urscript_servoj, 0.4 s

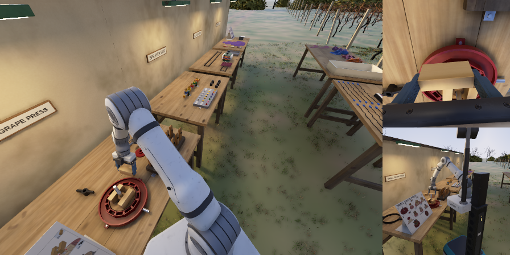R joints -16 47 98 19 44 47, 563 197 122, -17 19 -97, -72 -69 0, 87. Torso joints 605. Base. Camera -4 108 844, 64 -38 -67, -50 -86 0
servoj([-0.2794, 0.8250, 1.7037, 0.3359, 0.7601, 0.8263])
rq_move(53)
set_torso([0.605])
set_base([0.000, 0.000, 0.0000])

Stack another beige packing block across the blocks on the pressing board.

servoj([-0.3861, 0.6741, 1.9268, 0.4229, 0.6586, 0.9378])
rq_move(75)
set_base([0.000, 0.000, -0.0006])
